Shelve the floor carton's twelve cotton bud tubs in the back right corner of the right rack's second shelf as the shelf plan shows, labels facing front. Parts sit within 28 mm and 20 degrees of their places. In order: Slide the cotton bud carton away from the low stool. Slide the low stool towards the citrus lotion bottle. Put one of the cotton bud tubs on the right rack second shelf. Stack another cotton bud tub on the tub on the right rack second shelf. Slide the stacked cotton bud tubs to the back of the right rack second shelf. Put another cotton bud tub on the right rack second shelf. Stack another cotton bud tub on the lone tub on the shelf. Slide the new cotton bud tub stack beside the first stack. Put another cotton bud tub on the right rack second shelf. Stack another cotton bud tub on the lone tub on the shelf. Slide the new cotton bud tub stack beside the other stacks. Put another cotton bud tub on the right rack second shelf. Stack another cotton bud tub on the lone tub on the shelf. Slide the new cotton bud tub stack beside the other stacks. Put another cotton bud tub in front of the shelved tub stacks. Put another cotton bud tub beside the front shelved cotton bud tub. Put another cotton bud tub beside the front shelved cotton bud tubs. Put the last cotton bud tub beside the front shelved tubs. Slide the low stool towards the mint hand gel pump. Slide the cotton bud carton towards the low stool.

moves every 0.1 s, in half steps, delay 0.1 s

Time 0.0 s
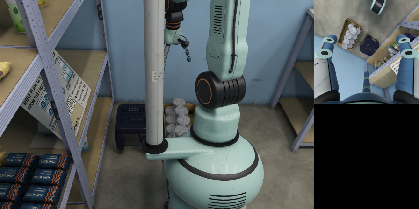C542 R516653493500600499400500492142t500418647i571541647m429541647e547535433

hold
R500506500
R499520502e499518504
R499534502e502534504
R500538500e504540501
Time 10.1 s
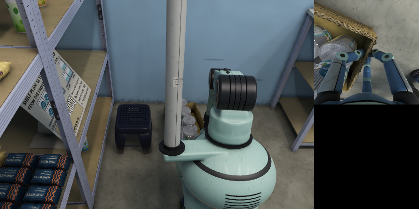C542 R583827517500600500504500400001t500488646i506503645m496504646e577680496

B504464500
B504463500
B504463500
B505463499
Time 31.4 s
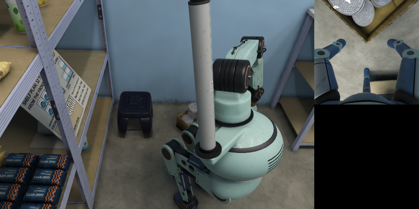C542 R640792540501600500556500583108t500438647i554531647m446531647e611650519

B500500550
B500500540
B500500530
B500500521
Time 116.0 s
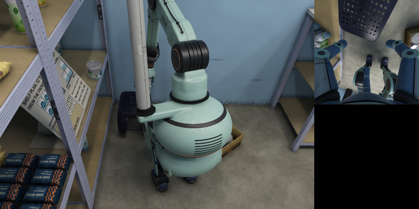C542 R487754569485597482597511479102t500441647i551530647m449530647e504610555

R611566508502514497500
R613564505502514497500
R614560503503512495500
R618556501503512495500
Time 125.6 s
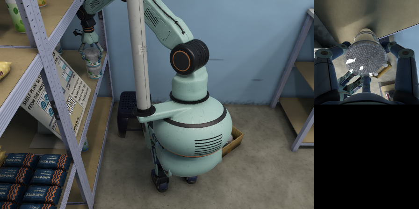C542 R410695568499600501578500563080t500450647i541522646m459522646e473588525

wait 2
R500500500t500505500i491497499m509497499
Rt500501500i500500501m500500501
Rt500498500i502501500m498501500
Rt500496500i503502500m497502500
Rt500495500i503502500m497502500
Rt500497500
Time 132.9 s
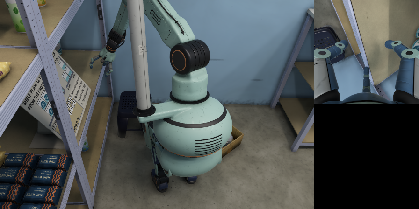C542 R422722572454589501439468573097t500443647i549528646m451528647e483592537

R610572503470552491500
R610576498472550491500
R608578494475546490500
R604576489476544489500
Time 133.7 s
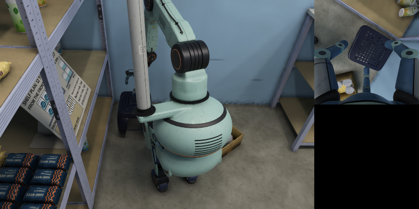C542 R469754568465593494505508600097t500443647i549528646m451528647e499610553

R609568476482546488500
R611564477482548488500
R610560478485550487500
R612558478487550486500
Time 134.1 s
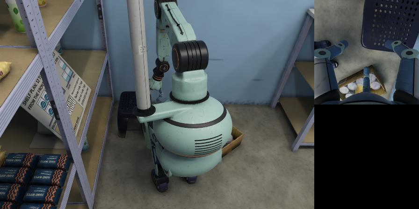C542 R494769562470595492541520589097t500443647i549528646m451528647e510621559

R614554479487550486500
R617552481489554488500
R618550484492554487500
R618546484493554485500
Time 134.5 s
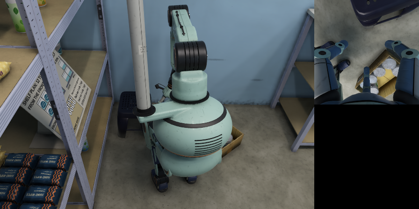C542 R519781557476597494574522563097t500443647i549528646m451528647e526632563

R619542485494554484500
R621540486496554485500
R624540486497556486500
R621540479497556486500
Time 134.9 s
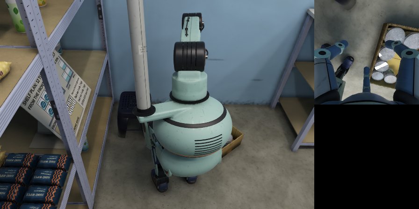C542 R546791554485599498595515526097t500443647i549528646m451528647e544641562

R619540475499554484500
R616546468499552484500
R610554464499550487500
R593566464498544489500
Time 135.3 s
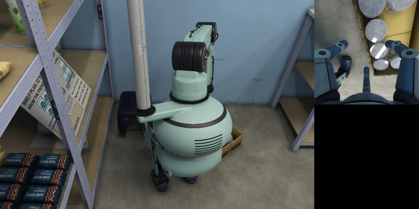C542 R572801547494600500599506485097t500443647i549528646m451528647e563650556

R570570468500534490500
R540560481500520493500
R516542494499508497500
R504522501
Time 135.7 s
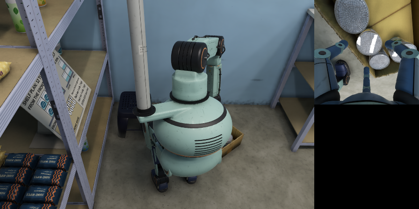C542 R585814540499600500593501463097t500443647i549528646m451528647e573664548

R503508502501500498500
R501502503
hold
R500502500
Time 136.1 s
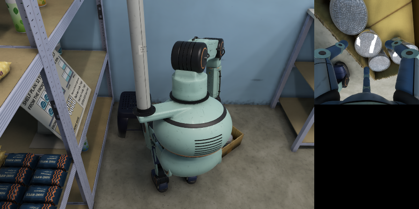C542 R585816541500600500593500463097t500443647i549528646m451528647e573667547

R503516502
R505530503
R505538503
R502542501
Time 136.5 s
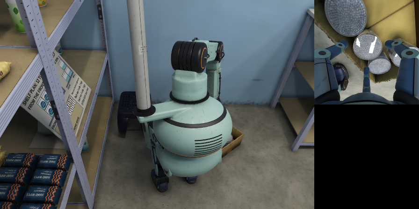C542 R586820541500600500593500463097t500443647i549528646m451528647e572671546

R502538501
R502530501
R502526501
R502526501
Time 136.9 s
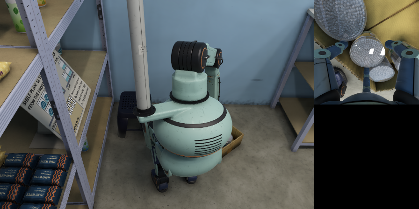C542 R586828541500600500593500463097t500443647i549528646m451528647e571679542

R501520503
R499514502
R501508503
hold
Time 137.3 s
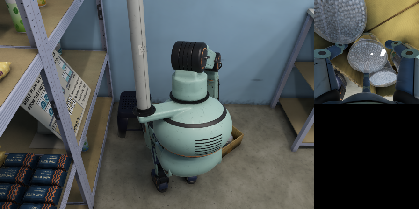C542 R586832541500600500593500463097t500443647i549528646m451528647e570683540

hold
Rt500507500i495497500m505498500
Rt500513500i489494500m510495500
Ri489494500m510494500
Rt500509500i496497500m509495500
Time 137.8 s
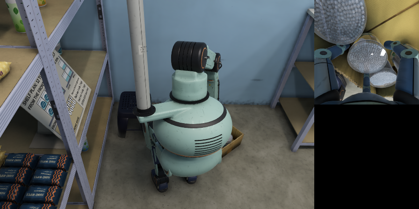C542 R586832541500600500593500463087t500449647i545526646m455526647e570684539

Rt500501500i496497500m504498500
Rt500506499i488493499m511494499
Rt500512498i481489497m517490497
Ri482490497
R500498500
R500492500
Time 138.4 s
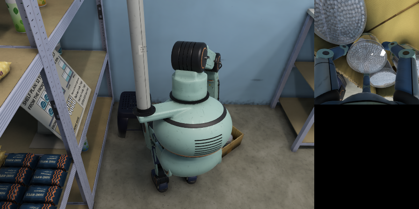C542 R586832541500600500593500463080t500453647i542524647m457524647e570684539

R500482500
R501466498
R500450500
R498426499
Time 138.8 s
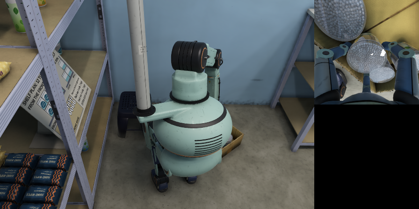C542 R586827541500600500593500463080t500453647i542524647m457524647e571680542

R498400499
R498384499
R499382497
R499404497
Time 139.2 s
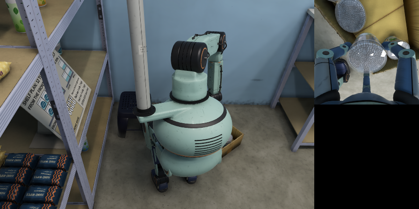C542 R586804541500600500593500463080t500453647i542524647m457524647e574659549

R497436498
R497468498
hold
hold
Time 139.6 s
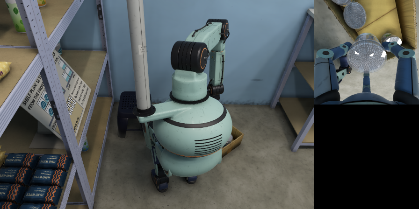C542 R586792541500600500593500463080t500453647i542524647m457524647e575644552

hold
R490490510499490502500
R477478523501478503500
R455462537499460504500
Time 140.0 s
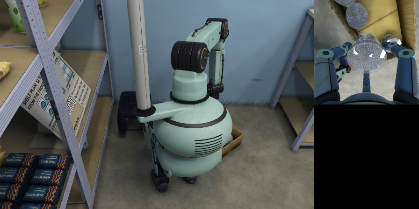C542 R585791543499600500595501468080t500453647i542524647m457524647e574643553

R437448549500442507500
R423434556500430507500
R414428555500424507500
R407424550500418507500
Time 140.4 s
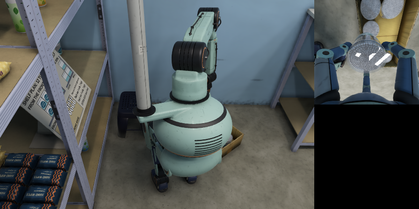C542 R570779554495600499599505514080t500453647i542524647m457524647e563632558

R407426543501418506500
R402424540502416504500
R400428533502416504500
R396428528504414505500
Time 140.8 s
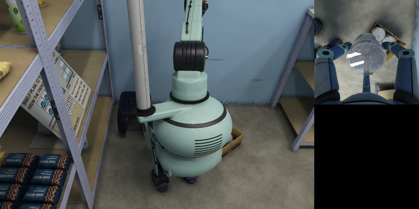C542 R549762563494600496571507570080t500453647i542524647m457524647e545616560

R393428521504414505500
R392430516505414503500
R388432511505416503500
R387436505505418503500
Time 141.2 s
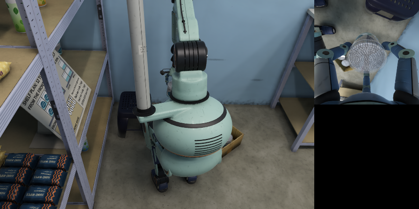C542 R526747568494600496513505599080t500453647i542524647m457524647e527600556

R388438501505420503500
R385442494505424503500
R383446490505428503500
R383450483502434504500
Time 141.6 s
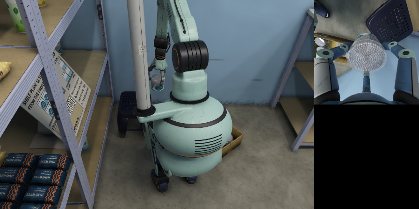C542 R501734567495600497455501589080t500453647i542524647m457524647e511588548

R382450477502434504500
R384452471502438504500
R386454465501442503500
R385454459500444500500
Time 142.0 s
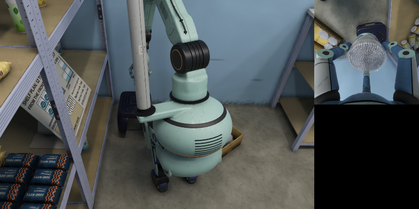C542 R475723562494600496418498557080t500453647i542524647m457524647e499581539

R388454454501446498500
R389452450503448499500
R390452448503450499500
R390450451506450499500
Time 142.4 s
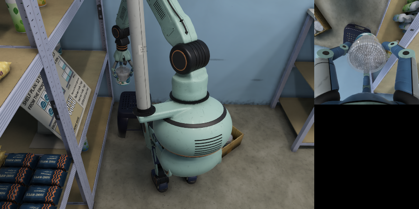C542 R450713552498600496402499520080t500453647i542524647m458524647e489576528

R390452458506454499500i483491497m517492497
R389468484506464499500
R392488516504476501500
R405508536502488501500
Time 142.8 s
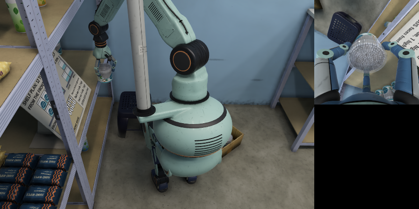C542 R426704547500600500401500488080t500453647i542524647m458524647e479576520

R422520546
R446530540
R466534528
R484530513
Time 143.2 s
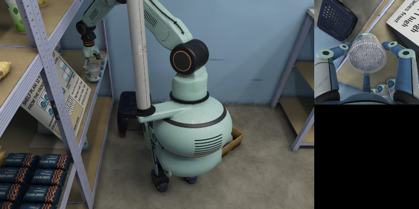C542 R411709555500600500401500485080t500453647i542524647m458524647e470589523

R497524505
R501514503
R500508500
hold
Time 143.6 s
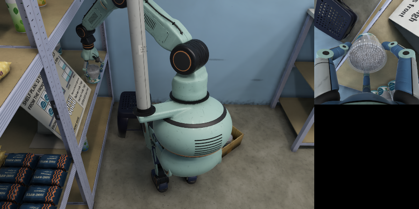C542 R409714557500600500401500485080t500453647i542524647m458524647e467595524

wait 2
R502500501t500506499i491496499m509496499
Rt500501500i500500501m500500501
R500500500t500498500i502501500m498501500
Rt500496500i503502500m497502500
